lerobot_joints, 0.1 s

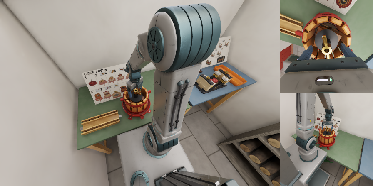R joints 0 7 3 131 0 42 -23, 403 23 224, 0 0 -100, 46 -89 0, 95. Torso joints 560. Base. Camera -6 127 763, 57 -19 -80, -32 -95 0
{"j1.pos": -0.4, "j2.pos": 6.8, "j3.pos": 3.5, "j4.pos": 131.4, "j5.pos": -0.3, "j6.pos": 42.0, "j7.pos": -23.3, "grip.pos": 87, "t1.pos": 559.5, "forward.pos": 0.0, "left.pos": 0.0, "turn_left.pos": 0.0}

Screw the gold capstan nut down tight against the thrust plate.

{"j1.pos": 0.9, "j2.pos": 9.3, "j3.pos": 3.4, "j4.pos": 128.1, "j5.pos": -0.6, "j6.pos": 42.8, "j7.pos": -29.1, "grip.pos": 87, "t1.pos": 559.5, "forward.pos": 0.0, "left.pos": 0.0, "turn_left.pos": 0.0}
